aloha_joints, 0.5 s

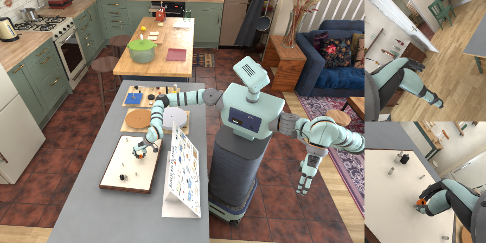R joints 58 73 -44 98 83 -112 124, 560 -419 77, 0 -2 -100, 60 -80 1, 15, tips 13 25 104, 20 51 105, 6 54 105. L joints 114 89 -62 99 129 -118 87, 495 332 392, 0 0 -100, -98 -20 0, 81, tips 13 10 103, 18 -89 104, 3 -90 105. Torso joints 211. Base. Camera 1107 215 1089, -62 -40 -68, -55 84 1
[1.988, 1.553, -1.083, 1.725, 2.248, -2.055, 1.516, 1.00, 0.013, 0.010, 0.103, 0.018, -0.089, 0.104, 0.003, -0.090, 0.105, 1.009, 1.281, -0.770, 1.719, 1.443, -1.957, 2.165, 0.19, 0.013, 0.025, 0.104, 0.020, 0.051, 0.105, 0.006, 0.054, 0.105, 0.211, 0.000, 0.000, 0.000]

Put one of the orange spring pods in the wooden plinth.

[1.988, 1.553, -1.084, 1.724, 2.248, -2.055, 1.517, 1.00, 0.013, 0.010, 0.103, 0.018, -0.089, 0.104, 0.003, -0.090, 0.105, 1.001, 1.278, -0.773, 1.719, 1.429, -1.947, 2.166, 0.00, 0.013, 0.031, 0.103, 0.020, 0.050, 0.105, 0.005, 0.051, 0.103, 0.211, 0.000, 0.000, 0.000]
